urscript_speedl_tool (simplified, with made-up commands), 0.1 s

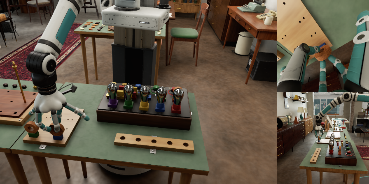R -298 542 629, 0 100 0, -12 0 -99, 35, tips 0 -26 146, 112 -37 129, 15 21 146, -15 21 146, -113 -37 129. Base. Camera 633, 2 53 85, 100 -3 0

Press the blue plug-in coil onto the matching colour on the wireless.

speedl(in_tool([-0.001, -0.010, 0.001, 0.00, 0.00, 0.00]), a=5)
rq_move(211)
set_thumb([0.000, 0.020, 0.000])
set_index([0.000, 0.000, 0.000])
set_middle([0.000, -0.020, 0.000])
set_ring([0.010, -0.020, 0.000])
set_little([0.000, 0.000, 0.000])
set_base([0.000, 0.000, 0.00])
